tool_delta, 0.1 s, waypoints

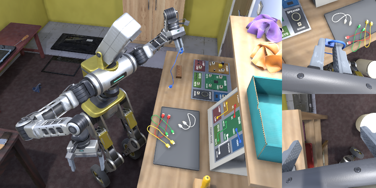R -218 910 495, 8 95 -30, -100 9 2, 110. L 227 814 1183, 32 81 -49, -72 -13 -68, 16. Base. Camera 1167, 0 70 71, 100 0 0

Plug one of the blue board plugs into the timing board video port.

R500501500499499500500 L487479493503499491484 B500500500
